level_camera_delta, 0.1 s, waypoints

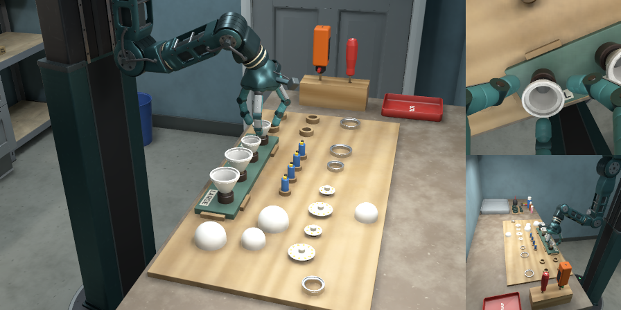R 53 562 1219, 0 100 -1, -95 0 -32, 56, tips 0 -36 152, 31 18 152, -32 18 152. Base. Camera 642, -1 47 88, 100 3 0

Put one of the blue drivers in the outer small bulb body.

R500500500500500500501t500500500i500500500m500500500 B500500499
